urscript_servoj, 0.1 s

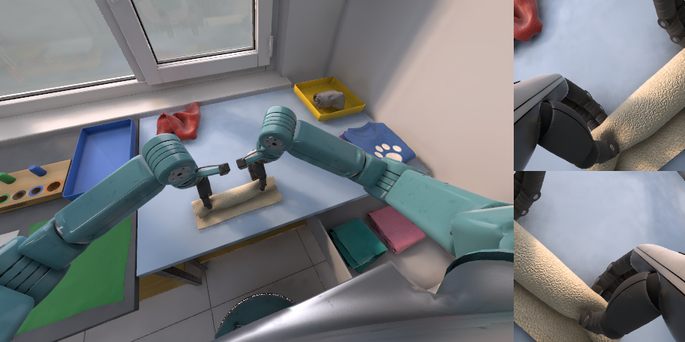R joints 54 31 -49 115 42 -102 54, 473 -132 735, -37 3 -93, 93 7 -37, 21, tips 15 28 124, 21 64 125, 4 64 125. L joints 68 17 -67 105 42 -101 72, 469 22 734, -38 -4 -93, -93 3 38, 21, tips 15 -28 124, 21 -65 125, 4 -64 125. Torso joints 163. Base. Head -20 54. Camera 203 -25 1204, 55 -20 -81, -34 -94 0
servoj([0.9507, 0.5389, -0.8482, 2.0086, 0.7257, -1.7781, 0.9435]) # right
rq_move(200) # right
set_thumb([0.015, 0.028, 0.124]) # right
set_index([0.021, 0.064, 0.125]) # right
set_middle([0.004, 0.064, 0.125]) # right
servoj([1.1793, 0.2963, -1.1674, 1.8408, 0.7407, -1.7549, 1.2577]) # left
rq_move(200) # left
set_thumb([0.015, -0.028, 0.124]) # left
set_index([0.021, -0.065, 0.125]) # left
set_middle([0.004, -0.064, 0.125]) # left
set_torso([0.163])
set_base([0.000, 0.000, 0.0000])
set_head([-0.3507, 0.9508])

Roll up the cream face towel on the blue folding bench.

servoj([0.9030, 0.5816, -0.8608, 2.1030, 0.6220, -1.7119, 0.9719]) # right
rq_move(201) # right
set_thumb([0.016, 0.028, 0.125]) # right
servoj([1.1621, 0.3246, -1.2099, 1.9317, 0.6204, -1.7331, 1.3064]) # left
set_thumb([0.016, -0.028, 0.124]) # left
set_middle([0.004, -0.064, 0.126]) # left
